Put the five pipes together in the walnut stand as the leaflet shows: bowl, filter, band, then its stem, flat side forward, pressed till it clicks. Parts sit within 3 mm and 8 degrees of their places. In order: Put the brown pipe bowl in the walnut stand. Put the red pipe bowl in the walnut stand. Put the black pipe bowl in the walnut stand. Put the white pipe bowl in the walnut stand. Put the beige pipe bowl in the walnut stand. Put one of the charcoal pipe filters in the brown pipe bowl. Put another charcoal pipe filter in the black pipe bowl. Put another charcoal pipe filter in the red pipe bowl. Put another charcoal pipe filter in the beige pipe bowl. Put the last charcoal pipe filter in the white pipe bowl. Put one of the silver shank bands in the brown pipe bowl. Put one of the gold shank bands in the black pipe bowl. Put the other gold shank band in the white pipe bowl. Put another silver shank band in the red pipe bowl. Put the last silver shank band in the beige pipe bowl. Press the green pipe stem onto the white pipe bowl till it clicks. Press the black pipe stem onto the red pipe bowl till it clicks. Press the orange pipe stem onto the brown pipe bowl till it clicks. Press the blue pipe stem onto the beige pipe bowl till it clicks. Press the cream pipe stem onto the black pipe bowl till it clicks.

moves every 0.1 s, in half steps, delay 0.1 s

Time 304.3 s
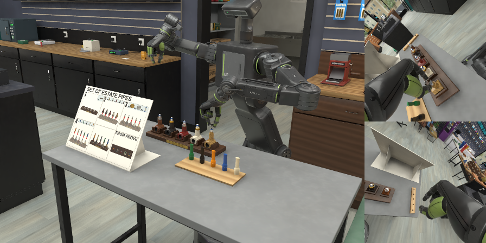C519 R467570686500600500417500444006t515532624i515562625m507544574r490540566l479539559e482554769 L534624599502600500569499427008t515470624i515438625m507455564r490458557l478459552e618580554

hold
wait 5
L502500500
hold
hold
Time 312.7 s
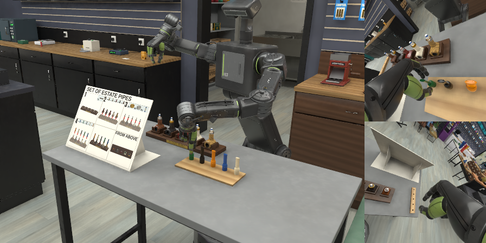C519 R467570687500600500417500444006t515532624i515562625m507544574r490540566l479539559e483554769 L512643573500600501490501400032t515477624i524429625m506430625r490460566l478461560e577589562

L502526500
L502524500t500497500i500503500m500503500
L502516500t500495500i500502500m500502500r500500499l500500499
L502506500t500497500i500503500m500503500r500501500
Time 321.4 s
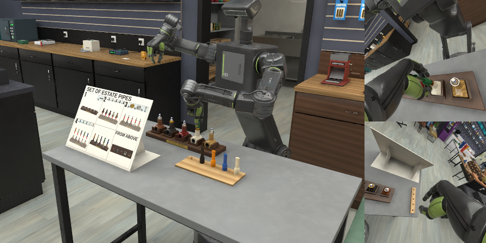C519 R466570687500600500417500444006t515532624i515562625m507544574r490540566l479539559e483554769 L519628610503600506479506403025t515474624i524433626m507433625r490460564l479461559e579589562

L502442498t500503500
L502428498
L504426500e492464494
L504426498500498500500e492460494
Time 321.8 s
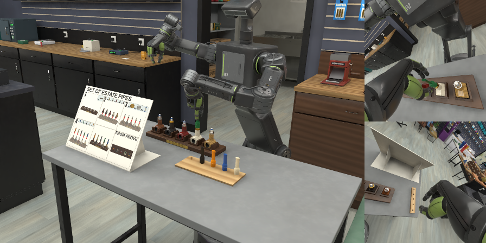C519 R466570687500600500417500444006t515532624i515562625m507544574r490540566l479539559e483554769 L519616610502600506478506403033t515477624i524429626m507429625r490460566l478461560e578585561

L504424492
L504422484
L504428472498498500500
L507466448496496502500
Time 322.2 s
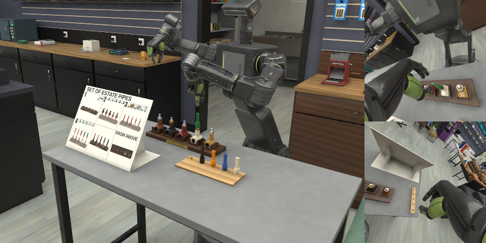C519 R466570687500600500417500444006t515532624i515562625m507544574r490540566l479539559e483554769 L519599607502600505480506402033t515477624i524429626m507429625r490460566l478461560e576576559

L507510424498494502500
L509544416498494500500
L509562418496494500500
L509568422e530514493
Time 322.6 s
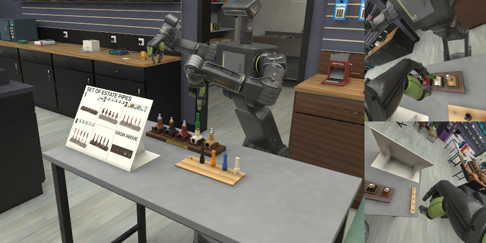C519 R467570687500600500417500444006t515532624i515562625m507544574r490540566l479539559e483554769 L521603592501600504484504401033t515477624i524429626m507429625r490460566l478461560e581576557

L507570424496496502500
L507570428496494502500
L507572432496494500500
L507574440496496500500
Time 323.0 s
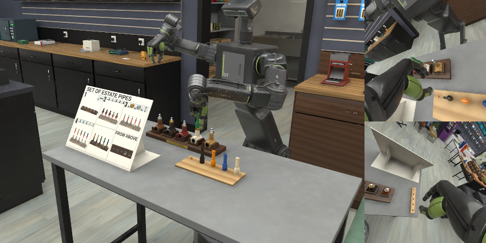C519 R467570687500600500417500444006t515532624i515562625m507544574r490540566l479539559e482554769 L522619575500600502488502401033t515477624i524429626m507429625r490460566l478461560e587580556

L505574452498496502500
L505574468498498502500
L502568482
L502552494
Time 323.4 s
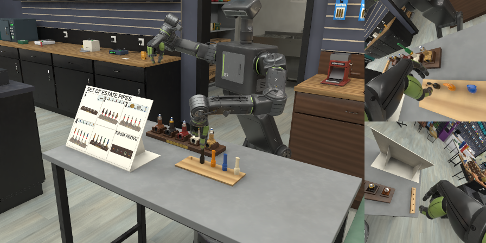C519 R467570686500600500417500444006t515532624i515562625m507544574r490540566l479539559e482554769 L523636565500600501490501400033t515477624i524429626m507429625r490460566l478461560e588586557

L502532498
L502514500
hold
L502498502
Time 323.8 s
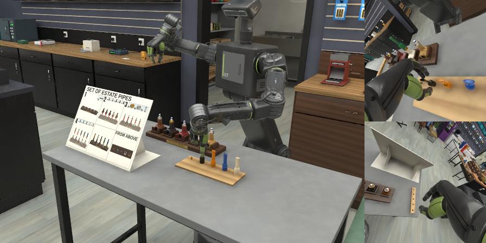C519 R467570687500600500417500444006t515532624i515562625m507544574r490540566l479539559e482554769 L523642565500600500490500401033t515477624i524429626m507429625r490460566l478461560e587589559

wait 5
L502502502
L502506502500498500500
L502514502
L502522502e494502502
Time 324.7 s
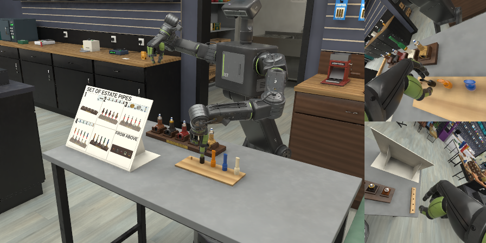C519 R467570687500600500417500444006t515532624i515562625m507544574r490540566l479539559e482554769 L523643565500600500491500400033t515477624i524429626m507429625r490460566l478461560e587589559

L502526502
L502524500i500501500m500501500
L502518502t500494499i499504499m500503499r500500499l501500499
L502506500t500497500i500504500m500504500r500500501l501500500
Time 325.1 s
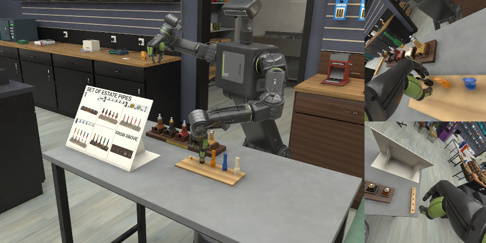C519 R467570686500600500417500444006t515532624i515562625m507544574r490540566l479539559e482554769 L523649565500600500491500400033t515477624i524429626m507429625r490460566l478461560e587591559

Lt500493499i499504499m500503499r500500499l500499499
Lt500500501i500501500m500501500r500500501l500499500
Lt500496499i500502499m500503499r500500499l500500499
Lt500499501i500503501m500504501r500500501l500500501
Lt500497501i500508501m500506501
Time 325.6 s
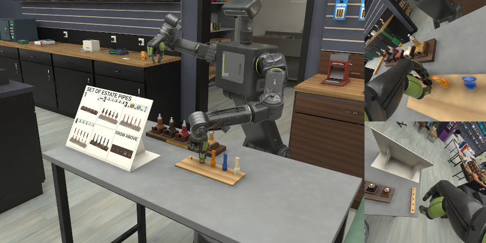C519 R467570687500600500417500444006t515532624i515562625m507544574r490540566l479539559e482554769 L523650565500600500491500400024t515472624i523434625m507433625r490460566l479461559e587591559

Lt500498501i500503501m500504501
Lt500496500i500506500m500505500
Lt500497499i500503499m500502499
Lt501490497i499507498m500505498r500500498l501500498
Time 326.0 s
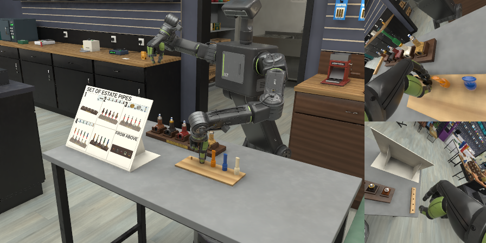C519 R467570687500600500417500444006t515532624i515562625m507544574r490540566l479539559e483554769 L523650565500600500491500400015t515469625i524439626m507439626r490460566l478461560e587591559

Lt501482494i498509497m499508496r500500497
Lt502479492i498510496m499509495l501500497
Lm499509496r500500497l501500497
Li499511496m500510496r500500497
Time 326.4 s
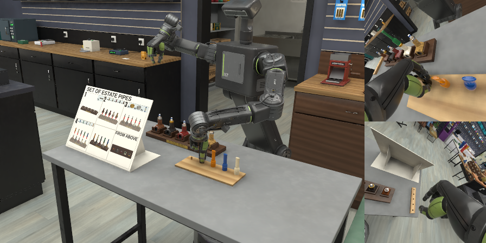C519 R467570687500600500417500444006t515532624i515562625m507544574r490540566l479539559e482554769 L523650565500600500491500400011t515467624i523441625m506440625r490460564l479461558e587591559

Lr500500497l500500498
Lt501482494i498511496r500500497l500500498
L502496502
L502484502r500499497l500499498
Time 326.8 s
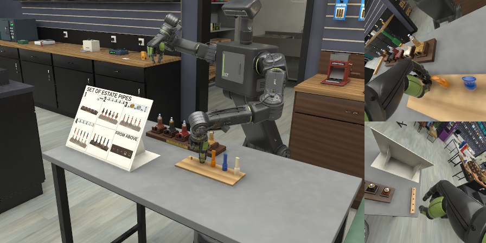C519 R467570687500600500417500444006t515532624i515562625m507544574r490540566l479539559e482554769 L523650565500600500491500400010t516466624i524442625m506440625r490460560l479461555e587591559

L502468500
L502450502t501481493r500499498l500499498
L500436508
L492428518500502498500i498510497r500499498l500499498
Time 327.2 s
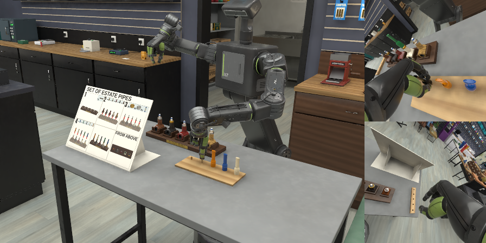C519 R467570686500600500417500444006t515532624i515562625m507544574r490540566l479539559e482554769 L523642565500600500491500400011t515467624i524442625m506440625r490459558l479459553e588588558

L483428532500504498500
L473430552500508500500
L463436569500510500500i498510496r499499499e454478509
L457442579500510498500t501482494m499509496r499498499e446476515
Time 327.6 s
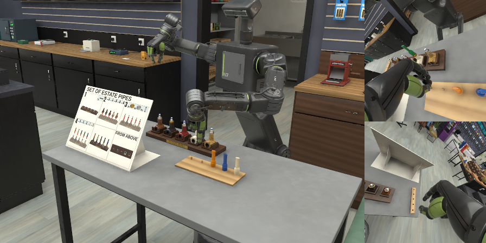C519 R467570686500600500417500444006t515532624i515562625m507544574r490540566l479539559e482554769 L519628572500600500487500401010t515467624i524442626m506440625r490458556l478459551e584584558

L457448583500510498500
L461450583500510498500
L465446583500508500500
L471442584502506500500
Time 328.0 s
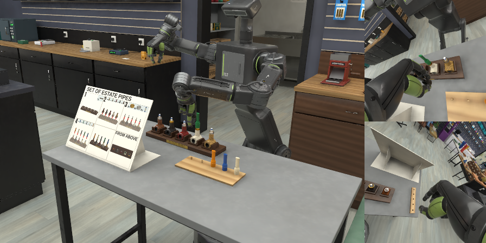C519 R466570687500600500417500444006t515532624i515562625m507544574r490540566l479539559e483554769 L509617589502600499480500402010t515467624i524442625m506440625r490457556l478458551e572580562

L479440582502506498500e454474525
L487436580504504498500e458470523
L495438578506500498500
L503468576506498498500
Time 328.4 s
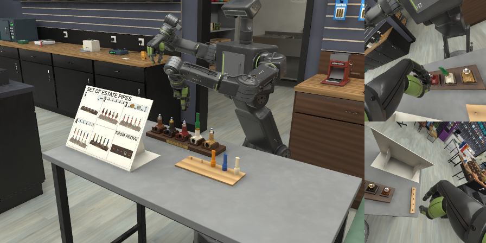C519 R466570687500600500417500444006t515532624i515562625m507544574r490540566l479539559e483554769 L503604607503600500476501403010t515467624i524442625m506440625r490457556l478458551e561575568

L507506566506496498500
L507546542
L506572522504500500500
L506580508
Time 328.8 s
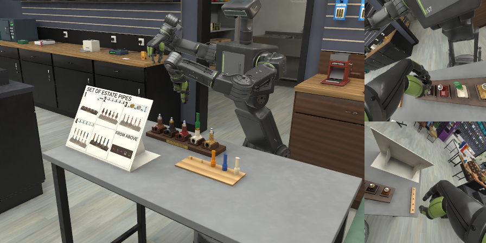C519 R466570687500600500417500444006t515532624i515562625m507544574r490540566l479539559e482554769 L504606622505600504477505403010t515467624i524442625m506440625r490457556l478458551e558580571

L506576500e512534500
L504554498
L502532500
L502514500
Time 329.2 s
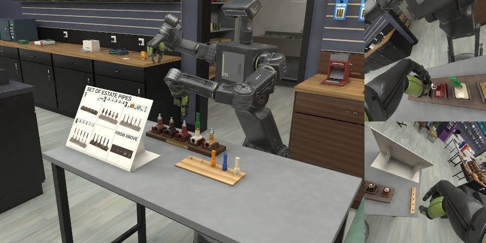C519 R466570687500600500417500444006t515532624i515562625m507544574r490540566l479539559e482554769 L504620623505600505477506403010t515467624i524442625m506440625r490457556l478458551e560585571

hold
Lt502483494i498509497
hold
L504498500
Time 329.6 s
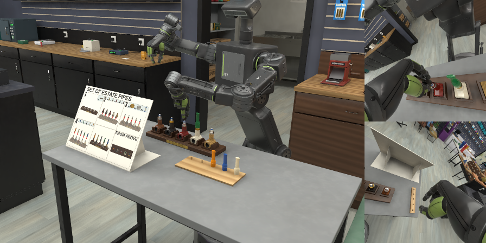C519 R466570687500600500417500444006t515532624i515562625m507544574r490540566l479539559e482554769 L504622623505600505477506403010t515467624i524442625m506440625r490457556l478458551e560586571

hold
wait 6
L504498498
hold
hold
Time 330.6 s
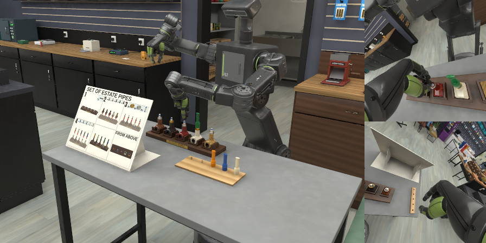C519 R466570687500600500417500444006t515532624i515562625m507544574r490540566l479539559e482554769 L504622623505600505477506403010t515467624i524442625m506440625r490457556l478458551e561586571

hold
L502500498498498502500
L502502498498498504500
L504504498
L504504500
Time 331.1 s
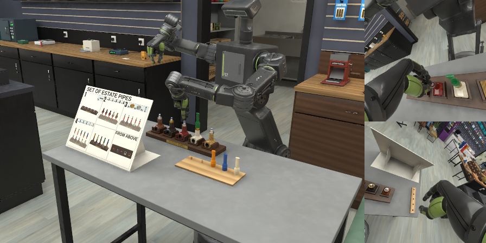C519 R466570687500600500417500444006t515532624i515562625m507544574r490540566l479539559e482554769 L504623622503600504478505403010t515467624i524442625m506440625r490457556l478458551e561586570

L504508500
L504512500
L502514498498500500500
L502512498
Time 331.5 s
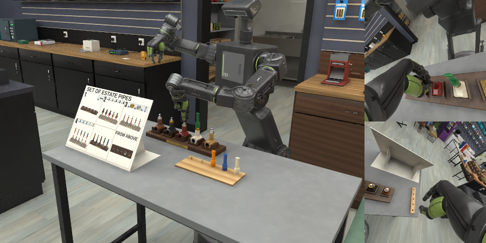C519 R466570687500600500417500444006t515532624i515562625m507544574r490540566l479539559e482554769 L504625622503600504478505403010t515467624i524442625m506440625r490457556l478458551e562587571

L502508500
L504506500
L504504500
L504504500
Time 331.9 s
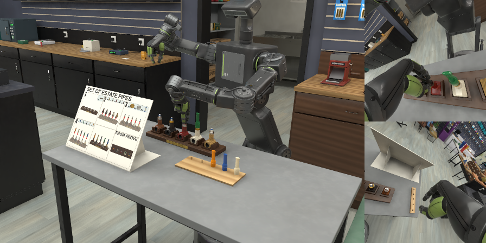C519 R466570687500600500417500444006t515532624i515562625m507544574r490540566l479539559e482554769 L504627622503600503478504403010t515467624i524442625m506440625r490457556l478458551e562588571

L502504500t501484495i498510496
L502506500
hold
L504502498t501483494
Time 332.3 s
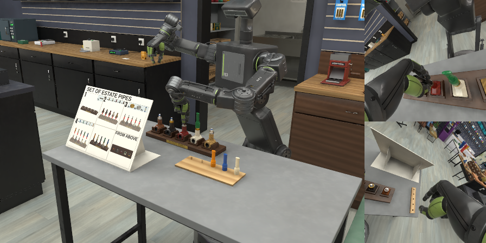C519 R467570687500600500417500444006t515532624i515562625m507544574r490540566l479539559e482554769 L504628622503600503478504403010t515467624i524442625m506440625r490457556l478458551e562589571

L504498498
L504492498
L504488498t502481494i497510496
L502488500
